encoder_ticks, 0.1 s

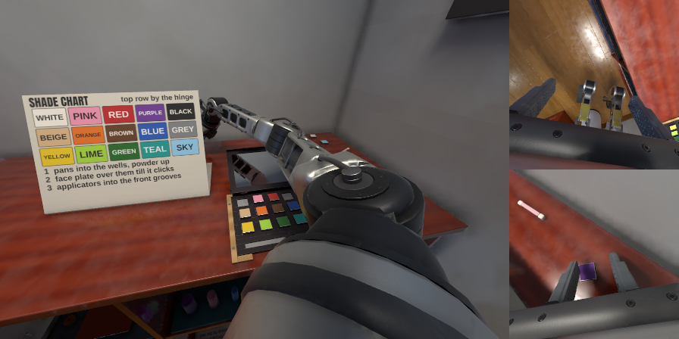R joints 69 58 -51 52 -103 58 -13, 630 -538 42, 66 0 -75, 0 -100 0, 46. L joints 138 28 -115 81 -49 97 -133, 442 147 253, 0 0 -100, 0 -100 0, 110. Torso joints 220. Base. Head -60 34. Camera 84 -77 351, 41 -72 -57, -87 -50 0
2831,2703,1463,2639,876,2712,1899,46,3624,2361,736,2974,1492,3156,534,110,220,0,0,2048,1362,2440

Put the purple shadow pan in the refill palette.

2804,2714,1451,2697,846,2689,1982,37,3624,2361,736,2974,1492,3156,534,110,220,0,0,2048,1364,2439
